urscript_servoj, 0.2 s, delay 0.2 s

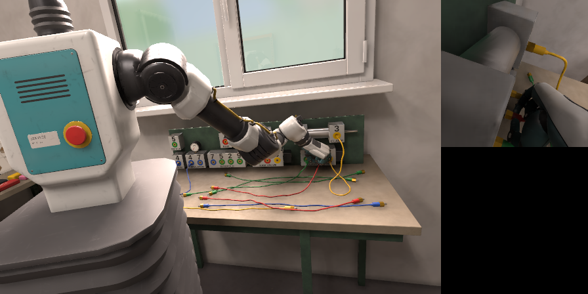R joints 28 37 49 -3 -67 108, 450 -682 38, 36 -7 -93, -40 -91 -8, 0, tips 15 36 105, 19 57 107, 7 45 63, -10 43 56, -22 41 51. Torso joints 335. Base. Camera -532 -271 478, 96 -1 -29, -6 -99 -14
servoj([0.4831, 0.6500, 0.8590, -0.0440, -1.1609, 1.8900])
rq_move(254)
set_thumb([0.015, 0.036, 0.105])
set_index([0.019, 0.057, 0.107])
set_middle([0.007, 0.045, 0.063])
set_ring([-0.010, 0.043, 0.056])
set_little([-0.022, 0.041, 0.051])
set_torso([0.335])
set_base([0.000, 0.000, 0.0000])

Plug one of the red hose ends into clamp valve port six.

servoj([0.6532, 0.6012, 0.6491, -0.1538, -1.1456, 1.9423])
rq_move(255)
set_thumb([0.021, 0.061, 0.087])
set_index([0.025, 0.032, 0.087])
set_ring([-0.010, 0.043, 0.055])
set_little([-0.022, 0.042, 0.050])
set_base([0.000, 0.000, -0.0002])
